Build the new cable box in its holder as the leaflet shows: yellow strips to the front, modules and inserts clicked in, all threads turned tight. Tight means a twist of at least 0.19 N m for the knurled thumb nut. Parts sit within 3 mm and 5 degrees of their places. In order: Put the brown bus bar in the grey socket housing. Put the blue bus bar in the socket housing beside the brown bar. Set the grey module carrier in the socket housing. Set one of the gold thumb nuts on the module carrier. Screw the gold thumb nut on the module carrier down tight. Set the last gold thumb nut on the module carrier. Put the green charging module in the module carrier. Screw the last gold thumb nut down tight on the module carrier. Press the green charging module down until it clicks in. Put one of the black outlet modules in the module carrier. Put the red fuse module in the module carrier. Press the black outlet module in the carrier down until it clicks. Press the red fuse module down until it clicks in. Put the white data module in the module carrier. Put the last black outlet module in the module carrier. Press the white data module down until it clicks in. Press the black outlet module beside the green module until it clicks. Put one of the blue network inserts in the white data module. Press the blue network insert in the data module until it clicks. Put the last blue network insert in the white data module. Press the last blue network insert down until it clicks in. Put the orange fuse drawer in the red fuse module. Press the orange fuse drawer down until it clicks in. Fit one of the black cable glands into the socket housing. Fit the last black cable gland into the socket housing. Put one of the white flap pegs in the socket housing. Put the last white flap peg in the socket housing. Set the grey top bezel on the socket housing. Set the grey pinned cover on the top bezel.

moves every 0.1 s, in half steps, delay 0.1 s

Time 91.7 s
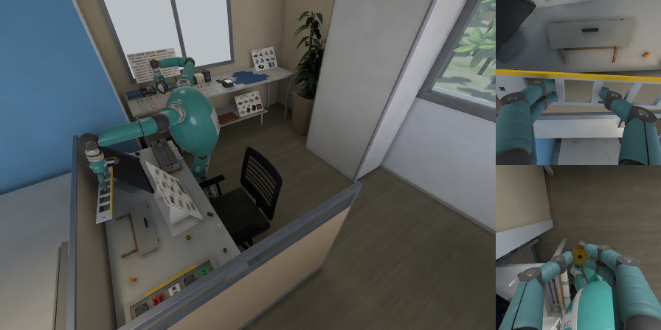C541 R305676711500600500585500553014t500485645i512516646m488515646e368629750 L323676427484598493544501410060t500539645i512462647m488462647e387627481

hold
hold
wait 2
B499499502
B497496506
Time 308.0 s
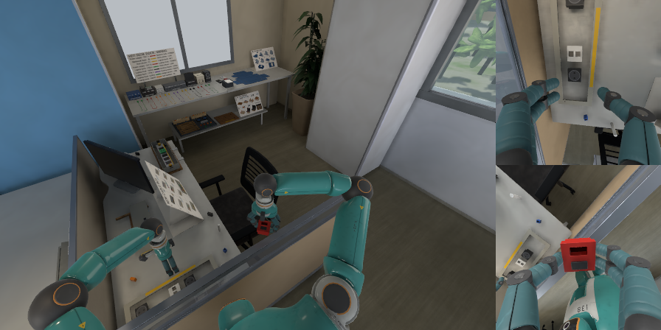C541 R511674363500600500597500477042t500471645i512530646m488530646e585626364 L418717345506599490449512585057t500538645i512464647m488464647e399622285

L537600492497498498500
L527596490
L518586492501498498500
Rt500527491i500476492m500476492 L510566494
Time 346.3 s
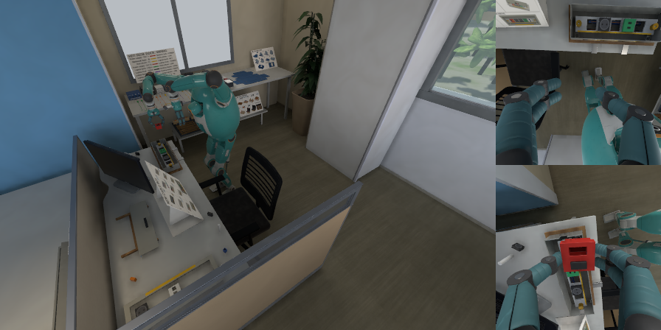C541 R310713626501600500589499545042t500470645i512529646m488529646e294643701 L384673567500600500446500584051t500535645i512467647m488466647e451598548

B511511570
B510511566
B509510558
R501498503 B507508547
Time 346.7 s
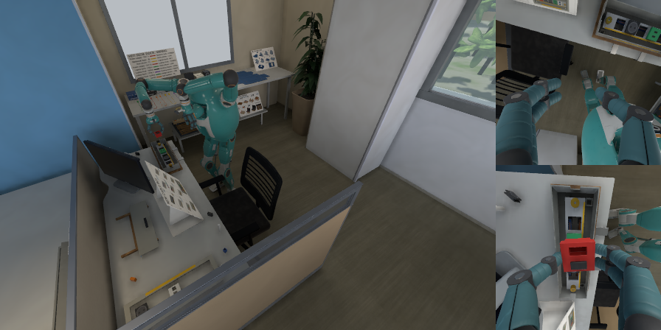C541 R319713596501600501579498562042t500470645i512529646m488529646e287643666 L403673554500600500429500571051t500535645i512467647m488466647e474598550

B506505536
B504503522
hold
hold
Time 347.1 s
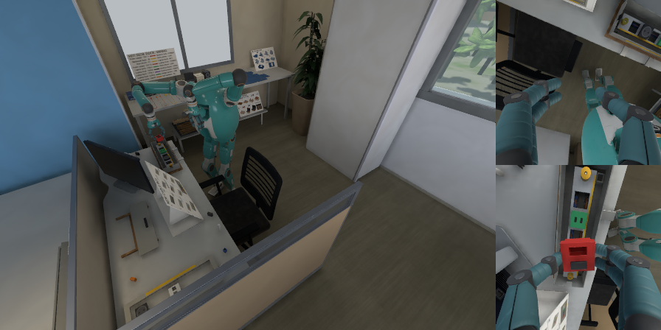C541 R325713584501600501572499569042t500470645i512529646m488529646e287643647 L413673550500600500423500564051t500535645i512467647m488466647e486598553

hold
hold
hold
R510514480500504500500
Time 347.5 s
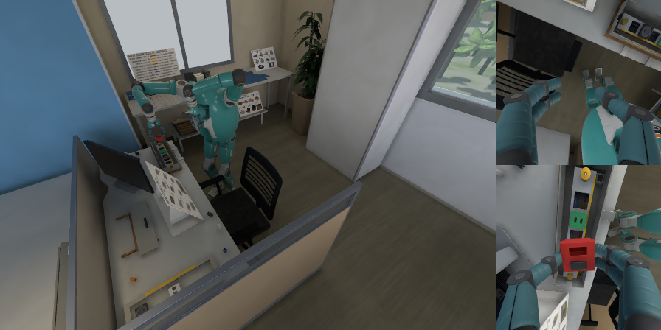C541 R325713585501600501573499569042t500470645i512529646m488529646e287643648 L413673551500600500423500564051t500535645i512467647m488466647e486598553

R521530461500508500500
R530544446500512500500
R536550435500514500500
R538554432501514498500
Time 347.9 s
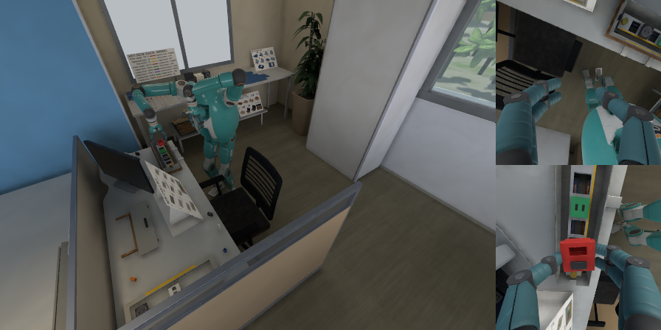C541 R330721575501600501577498563042t500470645i512529646m488529646e289647639 L413673550500600500423500564051t500535645i512467647m488466647e486598553

R537554434500514500500
R536556435500514500500
R533558441498514499500
R520558463
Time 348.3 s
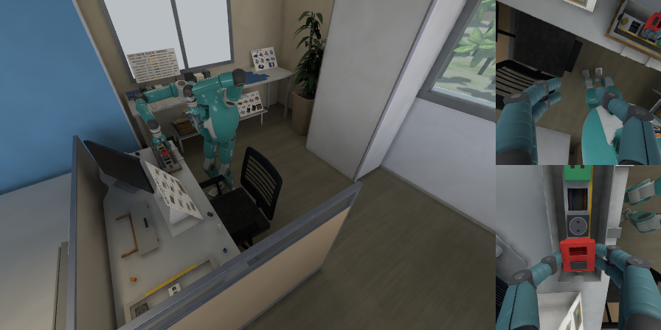C541 R338733560502600502584497554042t500470645i512529646m488529646e297656622 L413673550500600500423501564051t500535645i512467647m488466647e486598553

R506554485499504502500
R501542498
R500526500498500499500
R500512500
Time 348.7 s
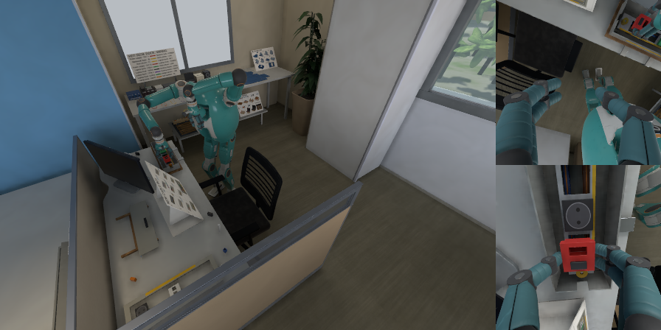C541 R339744557502600502586497552042t500470645i512529646m488529646e302663617 L413673550500600500423500564051t500535645i512467647m488466647e486598553

hold
hold
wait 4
R504508505499500502500
R506514506498500503500t500530489m500478494
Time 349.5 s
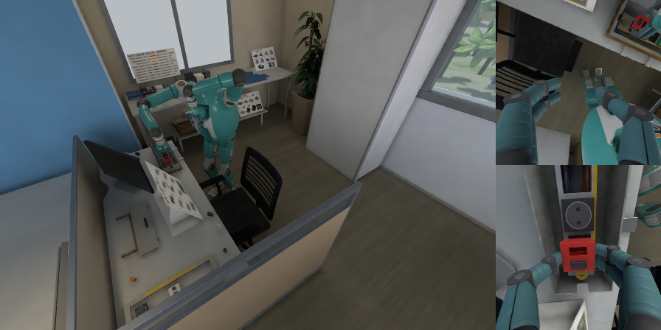C541 R339745557502600501585498552042t500470645i512529646m488529646e302664618 L413673550500600500423500564051t500535645i512467647m488466647e486598553

R504516505
R502512501e503498495
R500510500e503498495
R500508500
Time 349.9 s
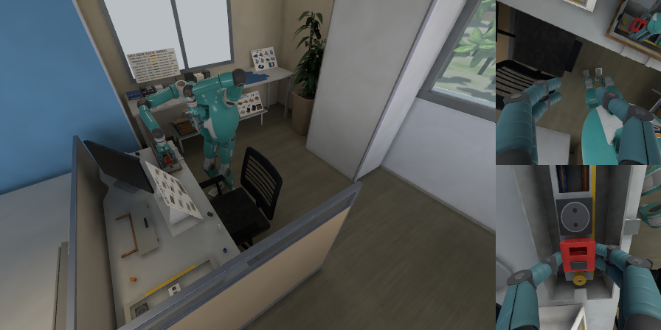C541 R340748558501600500585499552042t500470645i512529646m488529646e302665617 L413673550500600500423500564051t500535645i512467647m488466647e486598553

R500508500
R500508500
hold
hold
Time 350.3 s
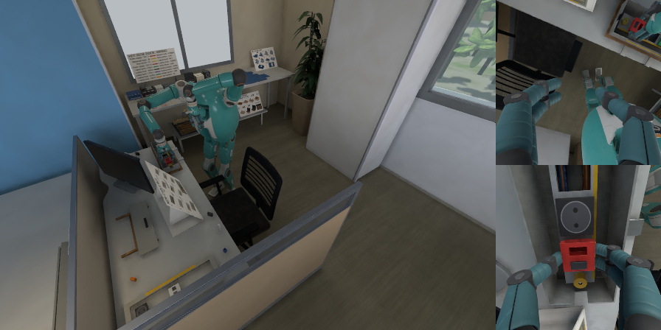C541 R340750558501600501585499552042t500470645i512529646m488529646e302666617 L413673550500600500423500564051t500535645i512467647m488466647e486598553

hold
R502504501
R502510501
hold
hold
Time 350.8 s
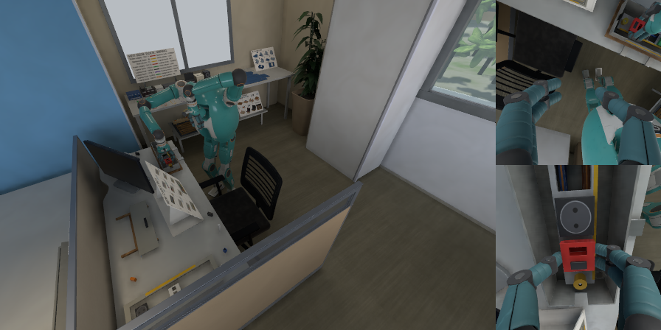C541 R340751558501600500585499552042t500470645i512529646m488529646e302667617 L413673550500600500423500564051t500535645i512467647m488466647e486598553

hold
Rt500516496i500488498m500489498
Rt500501500i500499500m500499500
Rt500499500i500501500m500501500
Rt500498500i500503500m500503500
Rt500497500i500504500m500504500
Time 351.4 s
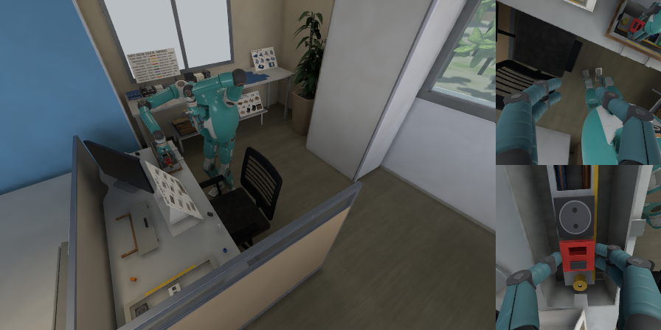C541 R340751558501600500585499552045t500468646i512530646m488530646e303667617 L413673550500600500423500564051t500535645i512467647m488466647e486598553

hold
Ri500501500m500501500
hold
hold
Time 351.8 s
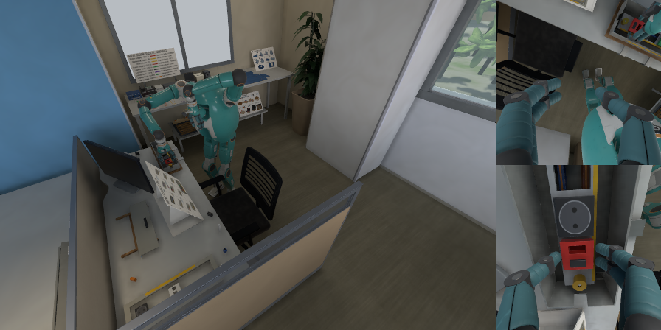C541 R340751558501600500585499552051t500465646i512533646m488533646e303667617 L413673550500600500423500564051t500535645i512467647m488466647e486598553

hold
hold
R500500500499500502500
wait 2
Rt500505499i500496500m500496500
hold
Rt500505500i500496500m500495500
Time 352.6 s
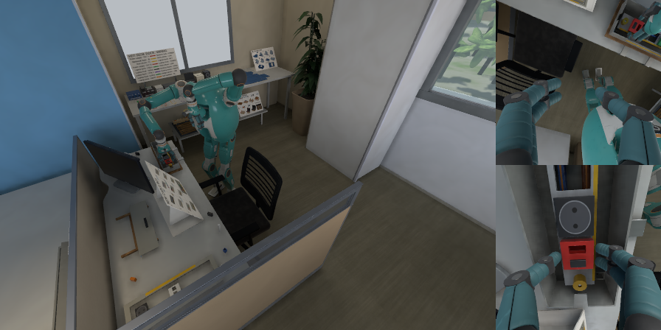C541 R340751558500600500585500552049t500466646i512532646m488532646e303667617 L413673550500600500423500564051t500535645i512467647m488466647e486598553

Rt500499500i500500501m500499500
Rt500510498i500493499m500493499
Rt500522493i500484496m500485496
Rt500530489i500478493m500478493
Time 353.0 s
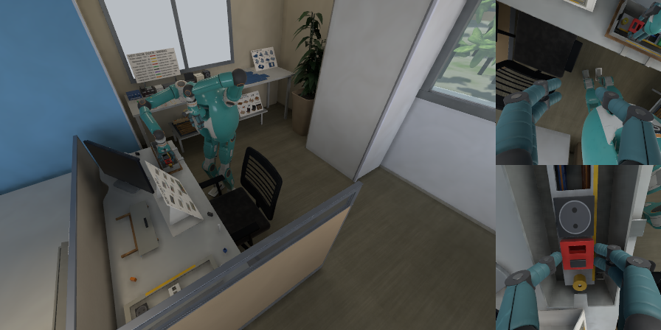C541 R340751558500600500585500552045t500468645i512530647m488530646e303667617 L413673550500600500423500564051t500535645i512467647m488466647e486598553

hold
Rt500529489i500477493m500477493
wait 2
R500498500
hold
R500506500
R500516500
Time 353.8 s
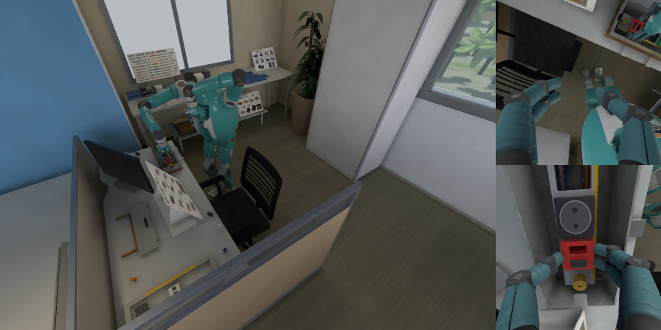C541 R340751558500600500585500552042t500470645i512529646m488529646e303667617 L413673550500600500423500564051t500535645i512467647m488466647e486598553

R499518502
R499522502
R499522502502500501500
hold
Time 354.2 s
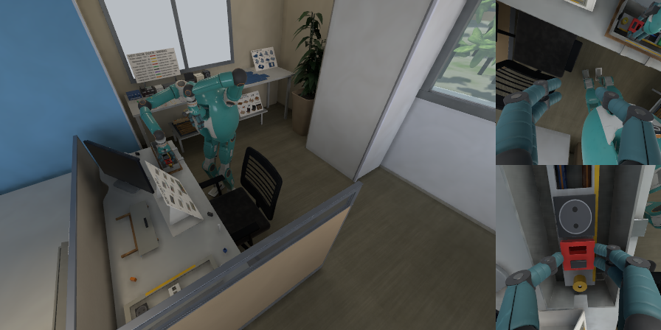C541 R340752558500600500585500552042t500470645i512529646m488529646e303667617 L413673551500600500423500564051t500535645i512467647m488466647e486598553

R499520502
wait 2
R499510502
R499502502
R500496500
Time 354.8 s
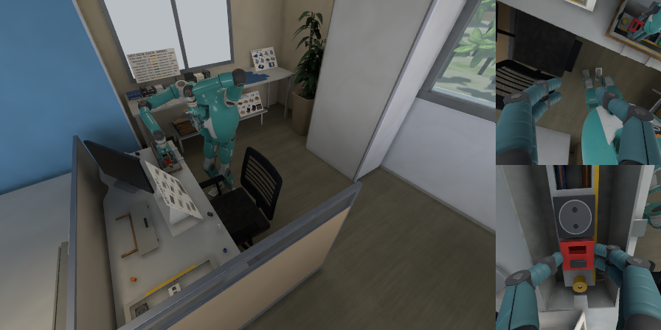C541 R340752558501600500585499552041t500470645i512528646m488528646e303667617 L413673551500600500423500564051t500535645i512467647m488466647e486598553

R500492500
hold
hold
hold
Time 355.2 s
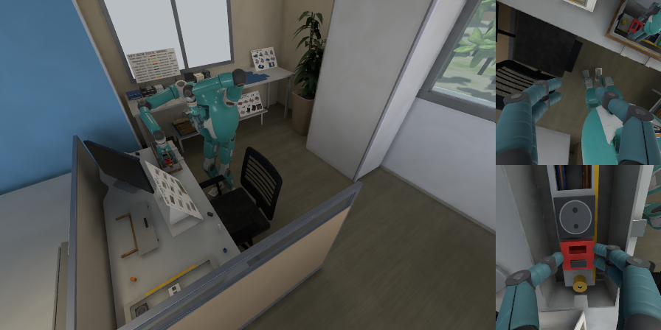C541 R340751558500600501585500552042t500470645i512529646m488529646e303667617 L413673550500600500423500564051t500535645i512467647m488466647e486598553

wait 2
Rt500522493i500483496m500483496
Rt500508498i500494499m500494499
Rt500499500i500501500m500501500
Rt500498500i500502500m500502500
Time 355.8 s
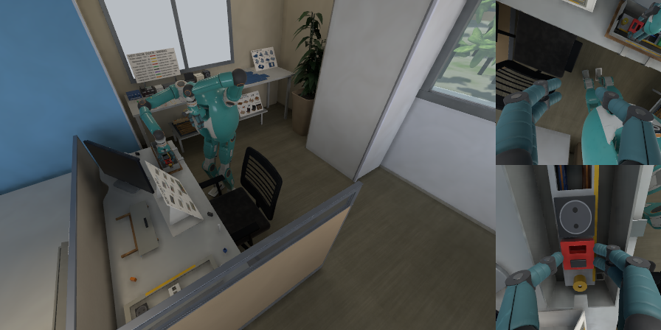C541 R340751558500600501585500552043t500469645i512529646m488529646e303667617 L413673550500600499423500564051t500535645i512467647m488466647e486598553

Rt500498500i500503500m500503500
Rt500498500
hold
Ri500502500m500501500
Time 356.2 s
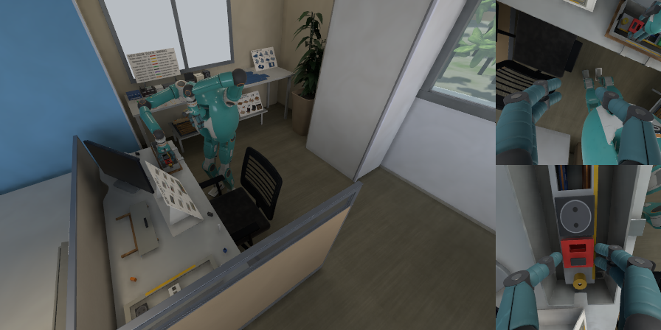C541 R340750558500600500585500552049t500467645i512532646m488532646e303666617 L413673550500600500423500564051t500535645i512467647m488466647e486598553

Rt500499500m500501500
Rm500501500
Rm500501500
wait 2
R500474500500498500500t500497500i500503500m500503500
R495450504500492500500
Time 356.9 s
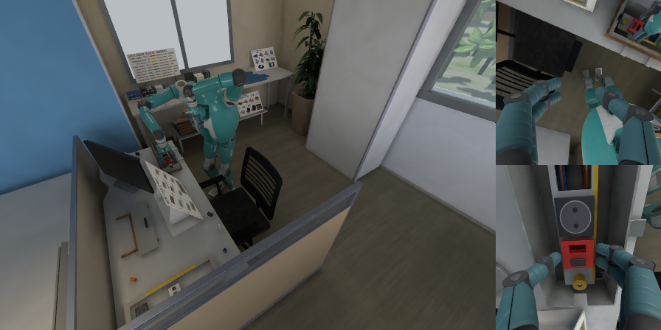C541 R340750558500600501585500552051t500465645i512534646m488533646e303667617 L413673550500600500423500564051t500535645i512467647m488466647e486598553

R473446514500472500500
R450456529502450501500
R444474532502438501500
R446492528501432498500
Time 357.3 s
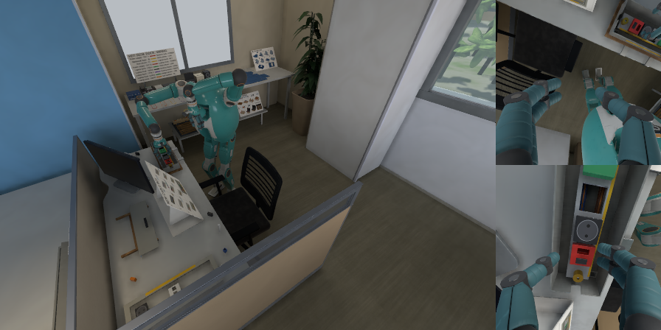C541 R333739562499600500568501573056t500463645i512536646m488536646e298660622 L413673550500600500423500564051t500535645i512467647m488466647e486598553

R450502521501432498500
R453500516502432501500
R459500510502434501500
R462500505500434500500
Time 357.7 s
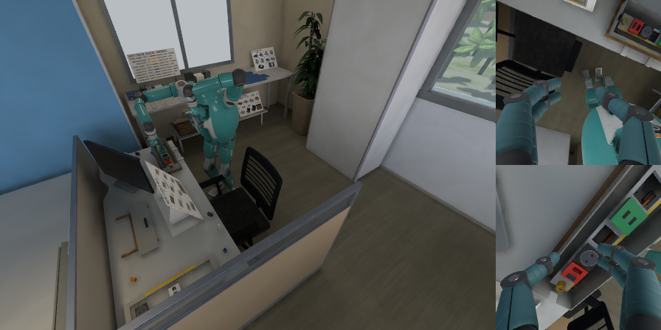C541 R322739567499600500523500597056t500463645i512536646m488536646e293658630 L413673550500600500423500564051t500535645i512467647m488466647e486598553

R466500498500432500500
R471500494502432501500
R477500488502432501500
R481500482500432500500
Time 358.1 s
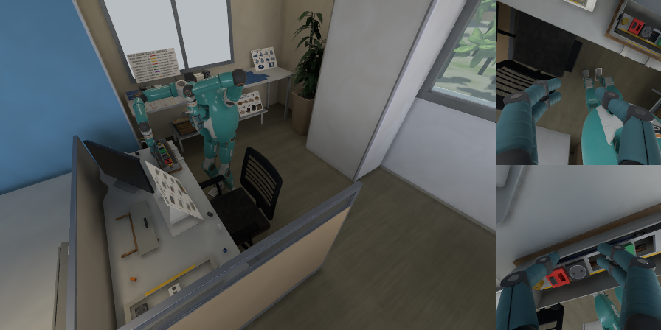C541 R315739566500600500472500596056t500463645i512536646m488536646e291657633 L413673550500600500423500564051t500535645i512467647m488466647e486598553

R485500475500432500500e509498485
R490500473500434500500e512498479
R495500476500446500500
R496502484500462500500
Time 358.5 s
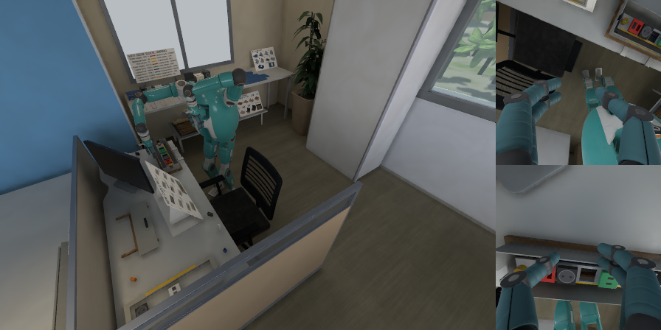C541 R312739561500600500429500571056t500463645i512536646m488536646e293657630 L413673550500600500423500564051t500535645i512467647m488466647e486598553

R499500490500480500500
hold
hold
hold
B499500499
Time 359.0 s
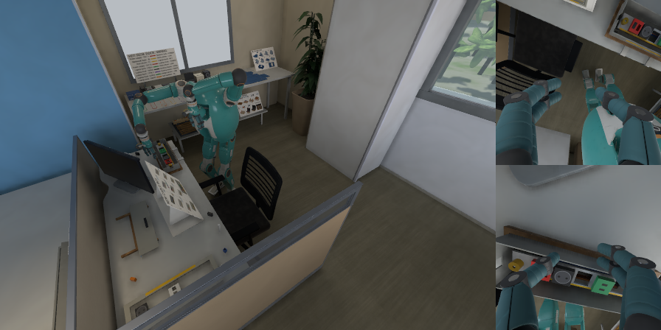C541 R312739559500600500421500561056t500463645i512536646m488536646e294658628 L413673550500600500423500564051t500535645i512467647m488466647e486598553

B496502496
B492505492
B488508487
B484510483
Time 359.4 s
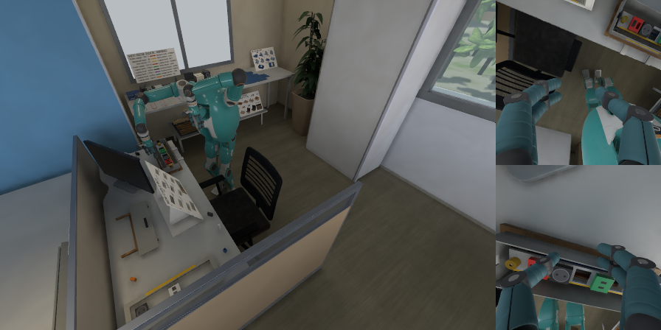C541 R312739562500600500422500562056t500463645i512536646m488536646e296658631 L413673552500600500424501565051t500535645i512467647m488466647e486598553

B480513479
B476515476
B473518472
B470520468
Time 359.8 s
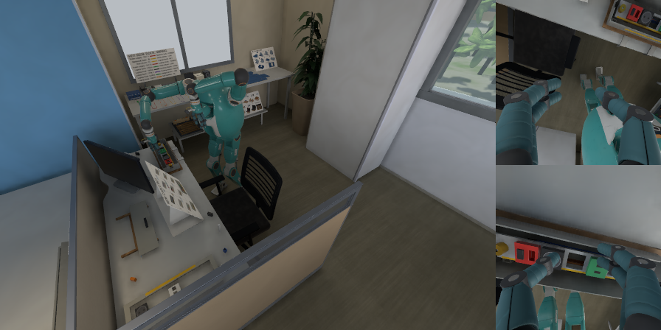C541 R317739575500600500426500568056t500463645i512536646m488536646e304658643 L417673558500600500429501570051t500535645i512467647m488466647e489598554

B466523464
B462525460
B459527457
R502498501 B457529455
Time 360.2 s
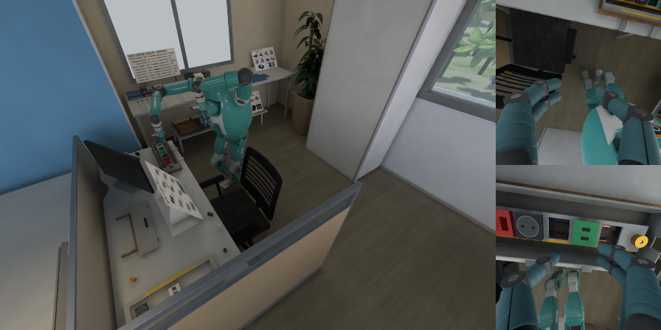C541 R327739596500600500435500576056t500463645i512536646m488536646e321658664 L424673567500600500438501578051t500535645i512467647m488466647e495598555

B455531452
B452533448
B450535445
B448536444
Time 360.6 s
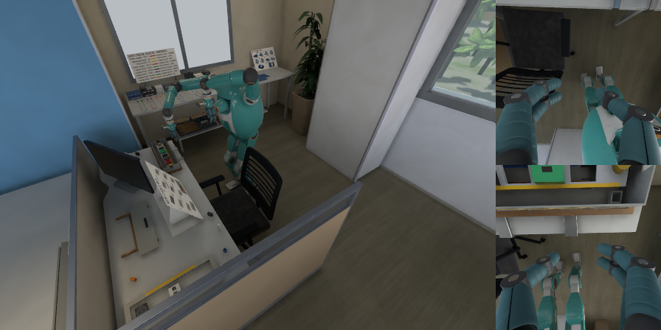C541 R343739622500600500447500585056t500463645i512536646m488536646e346658690 L434673578500600500450501587051t500535645i512467647m488466647e502598556

B445538441
B444539440
B443540439
B442540438
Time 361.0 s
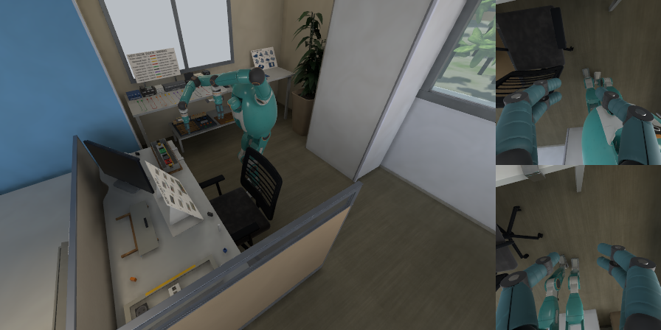C541 R367739649500600499463500593056t500463645i512536646m488536646e382658714 L449673589500600499467501594051t500535645i512467647m488466647e511598554

B440541436
B441541436
B440542435
B440543435
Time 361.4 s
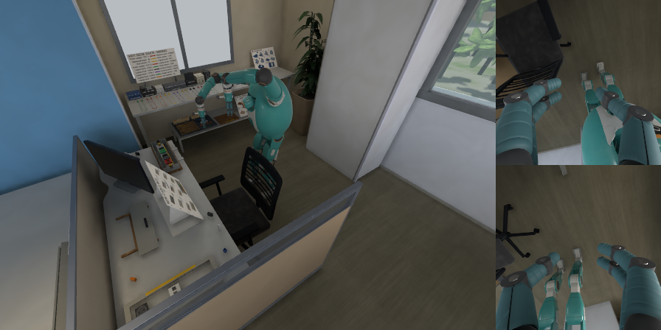C541 R398739673500600499483500598056t500463645i512536646m488536646e425658734 L467673598500600499486501599051t500535645i512467647m488466647e521598551

B441542436
B440542436
B441541437
B442541437
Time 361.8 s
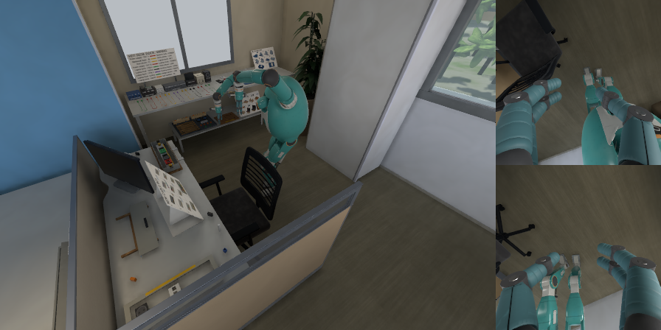C541 R433739689500600500502500600056t500463645i512536646m488536646e472658744 L486673603500600499506501600051t500535645i512467647m488466647e530598546

B444539439
B445538441
B447536443
B448536444
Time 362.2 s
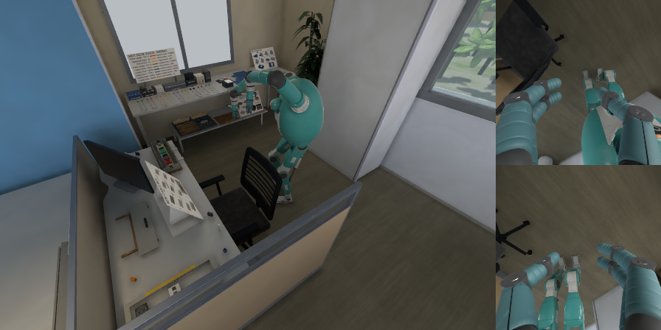C541 R469739699499600500521500598056t500463645i512536646m488536646e518658745 L504673604500600499525501597051t500535645i512467647m488466647e537598540

B450534447
B452532450
B455530452
B459528456
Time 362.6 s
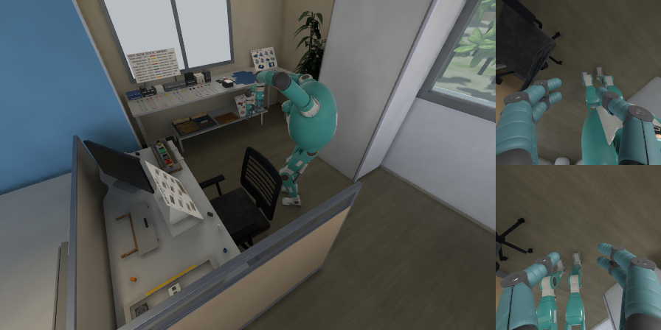C541 R501739701499600500537500593056t500463645i512536646m488536646e558658739 L521673602500600500540501592051t500535645i512467647m488466647e543598534

B461526459
B464524462
B467522465
B471519469
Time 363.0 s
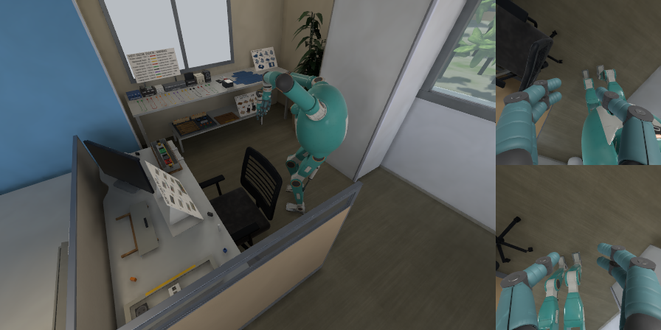C541 R525739700499600500548500588056t500463645i512536646m488536646e588658729 L532673598500600500551501586051t500535645i512467647m488466647e546598528

B475516473
B478514477
B482512481
B486509486
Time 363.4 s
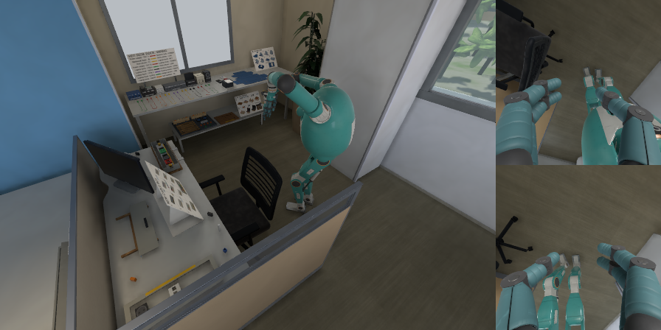C541 R541739697499600500555500584056t500463645i512536646m488536646e607658721 L540673596500600500558500581051t500535645i512467647m488466647e548598524

B490506489
B494504493
B497502498
B496502500
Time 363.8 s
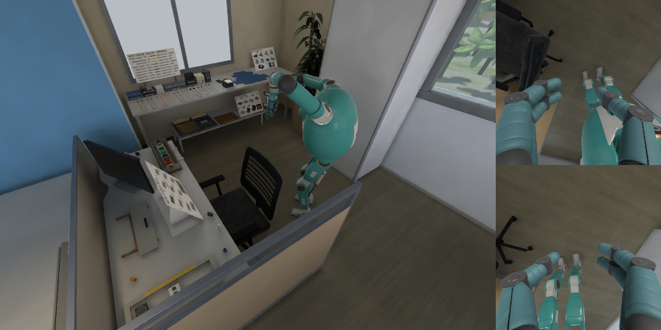C541 R546739696499600500557500582056t500463645i512536646m488536646e614658717 L542673595500600500560500580051t500535645i512467647m488466647e548598522

B492504499
B486507498
B480511498
B475514498
